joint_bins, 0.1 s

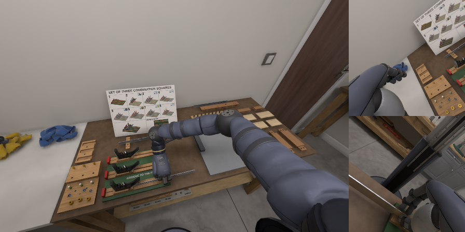R joints 74 13 -108 76 118 -86 -124, 383 -40 27, -10 2 -100, -100 -2 10, 6, tips 15 36 124, 24 58 125, 5 57 125, -10 43 58, -22 41 52. L joints 102 97 -67 133 91 -86 37, 372 371 389, 0 0 -100, -100 0 0, 96, tips 15 12 123, 21 -106 124, 4 -106 125, -13 -107 122, -28 -104 102. Torso joints 802. Base. Camera 131 -19 657, 72 -18 -68, -24 -97 0

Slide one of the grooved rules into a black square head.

128 134 128 132 127 127 126 21 128 128 128 128 128 128 128 128 128 128 128 128 127 129 127 128 128 128 128 128 128 128 255 128 128 128 128 128 128 128 128 128 128 128 128 128 128 128 128 128 128 128
